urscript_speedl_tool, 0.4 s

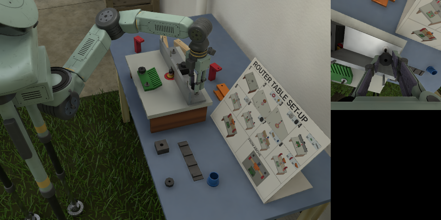R 125 837 978, 0 100 0, 62 0 -78, 31. Base. Camera 1030, 0 71 70, 100 -1 0

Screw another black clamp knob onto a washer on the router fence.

speedl(in_tool([0.029, -0.002, 0.011, -0.02, -0.01, -0.02]), a=5)
rq_move(208)
set_base([0.000, 0.000, 0.000])
